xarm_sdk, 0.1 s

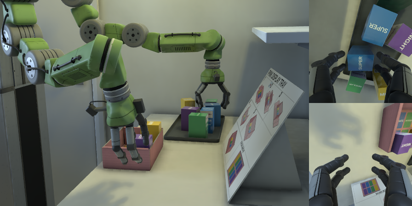R 490 -384 107, 15 27 -95, -2 96 27, 56, tips 19 -36 146, 18 36 147, -18 37 147, -18 -36 146. L 627 227 89, 0 0 -100, -96 -27 0, 76, tips 18 46 146, 18 -46 147, -18 -45 147, -18 45 147. Base. Camera 745 -1184 405, -24 95 -21, 97 24 -2
right.set_servo_cartesian([489.8, -383.8, 106.8, 163.9, 8.6, 178.8])
right.set_gripper_position(379)
right.move_thumb(18.6, -35.9, 146.4)
right.move_index(18.4, 36.3, 146.8)
right.move_middle(-18.4, 36.6, 146.9)
right.move_ring(-18.4, -35.7, 146.5)
left.set_servo_cartesian([626.6, 226.9, 89.1, 179.9, -0.1, -74.2])
left.set_gripper_position(510)
left.move_thumb(18.2, 45.9, 146.4)
left.move_index(18.4, -45.7, 146.7)
left.move_middle(-18.4, -45.3, 146.8)
left.move_ring(-18.4, 45.4, 146.8)
base.move(0.0, 0.0, 0.0)

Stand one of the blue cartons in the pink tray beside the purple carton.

right.set_servo_cartesian([489.9, -383.7, 106.8, 164.0, 8.5, 178.8])
right.set_gripper_position(378)
right.move_thumb(18.6, -36.5, 146.6)
right.move_index(18.4, 36.4, 146.7)
right.move_middle(-18.4, 36.9, 147.0)
right.move_ring(-18.4, -36.0, 146.5)
left.set_servo_cartesian([626.7, 227.0, 88.9, 179.8, -0.1, -74.2])
left.set_gripper_position(361)
left.move_thumb(18.2, 33.6, 146.4)
left.move_index(18.4, -33.9, 146.7)
left.move_middle(-18.4, -33.6, 146.8)
left.move_ring(-18.4, 33.7, 146.8)
base.move(-0.1, 0.0, 0.0)
